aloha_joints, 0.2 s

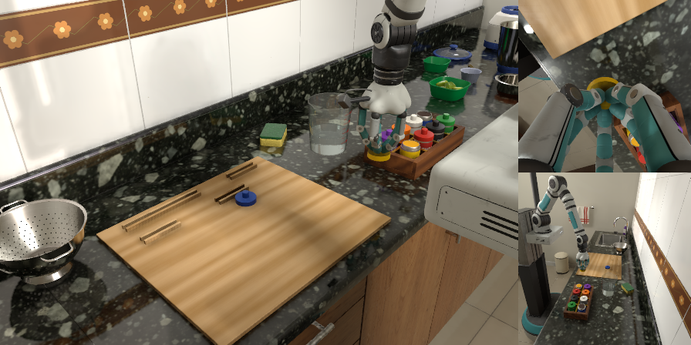R joints 24 32 123 1 25 55, 452 -172 983, 0 1 -100, 18 -98 -1, 9, tips 0 -12 146, 13 -4 146, 8 11 146, -8 10 146, -11 -4 145. Torso joints 842. Base. Camera -30 664 1463, 63 -60 -50, -70 -71 -3
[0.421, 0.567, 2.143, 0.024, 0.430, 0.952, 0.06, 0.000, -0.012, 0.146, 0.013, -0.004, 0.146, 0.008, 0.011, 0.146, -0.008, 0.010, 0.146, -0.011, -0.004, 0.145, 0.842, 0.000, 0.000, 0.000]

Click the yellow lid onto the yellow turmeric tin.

[0.541, 0.601, 2.044, 0.005, 0.492, 0.849, 0.00, 0.000, 0.004, 0.136, -0.007, 0.003, 0.132, -0.005, -0.008, 0.131, 0.005, -0.008, 0.131, 0.007, 0.002, 0.132, 0.842, 0.000, 0.000, 0.000]
